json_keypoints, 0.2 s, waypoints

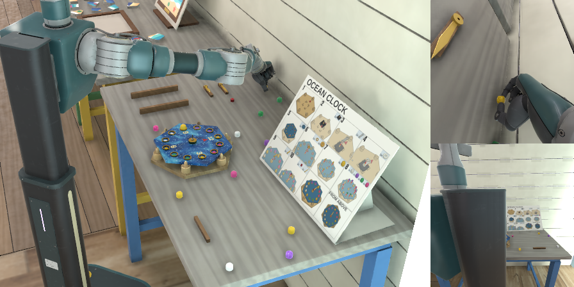R 715 -395 12, 17 -46 -87, 93 36 -1, 4, tips 18 32 106, 18 60 108, 7 43 66, -10 40 59, -21 40 54. Base. Camera -1153 -983 1049, 77 33 -55, 39 -92 0
{"arm": {"points": [695.1, -339.8, 116.3, 704.1, -399.2, 11.7, 726.8, -390.3, 11.5], "thumb": [17.8, 32.1, 106.4], "index": [18.1, 59.7, 108.1], "middle": [6.8, 43.4, 66.1], "ring": [-9.6, 39.8, 59.2], "little": [-21.2, 40.0, 53.6]}, "base": [0.0, 0.0, 0.000]}

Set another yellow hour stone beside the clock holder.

{"arm": {"points": [687.3, -332.0, 134.3, 698.2, -390.6, 29.6, 716.8, -383.4, 29.4], "thumb": [18.0, 37.5, 103.7], "index": [19.2, 51.6, 104.3], "middle": [6.8, 43.3, 64.0], "ring": [-9.7, 40.9, 56.9], "little": [-21.1, 41.0, 52.1]}}
